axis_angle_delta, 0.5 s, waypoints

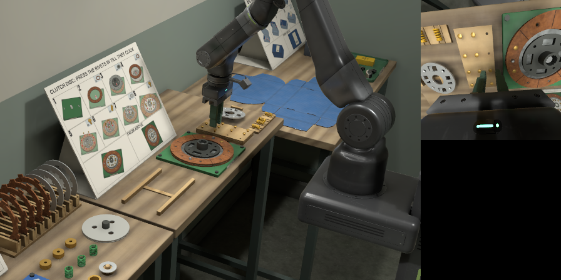R 516 -122 49, 0 0 -100, 2 100 0, 21. Base. Camera -200 1625 939, 34 -82 -45, -91 -42 7

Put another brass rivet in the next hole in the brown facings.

position: -0.1 -0.1 -0.5; rotation: -0.98 0.16 0.07 0.3
base: 0.0 0.0 0.0
